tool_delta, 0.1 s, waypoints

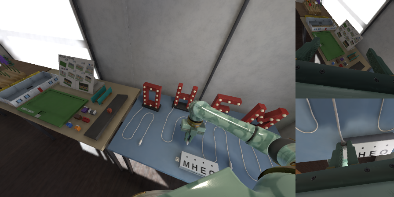R 224 587 274, -6 97 -24, 97 0 -23, 11. L -523 71 105, -38 29 88, 86 -23 45, 110. Base. Head -17 44. Camera 686, 0 70 72, 100 0 0

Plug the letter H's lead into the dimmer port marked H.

R476511501499530489489 L501500500 B500500500 E501500
